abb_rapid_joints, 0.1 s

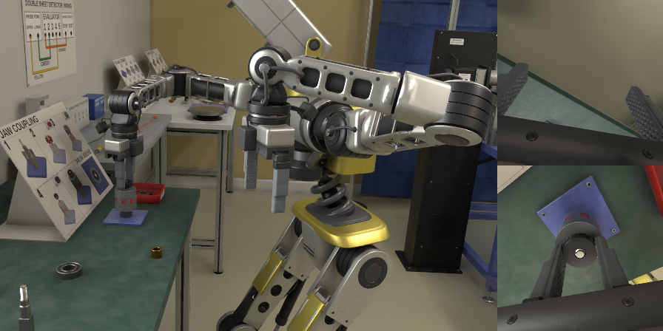R joints 98 50 -100 104 -86 85 94, 441 -217 896, 0 0 -100, -65 -76 0, 34. L joints 8 108 15 124 117 -98 37, 294 348 1043, 0 0 -100, 0 100 0, 110. Torso joints 351. Base. Camera 622 1091 1322, -36 -89 -28, -93 36 5
T_ROB_R: MoveAbsJ [97.6,49.8,-99.8,104.0,-86.0,84.9,94.4], vmax, fine, tool0;
T_ROB_R: g_MoveTo 33.7;
T_ROB_L: MoveAbsJ [7.5,107.6,15.1,123.7,117.5,-98.3,36.9], vmax, fine, tool0;
T_ROB_L: g_MoveTo 110.0;
Set_torso [351.1];
Set_base [0.0,0.0,0.0];

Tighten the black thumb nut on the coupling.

T_ROB_R: MoveAbsJ [98.0,49.8,-100.4,104.1,-85.8,84.6,99.4], vmax, fine, tool0;
T_ROB_R: g_MoveTo 24.1;
Set_base [-0.1,-0.1,0.0];
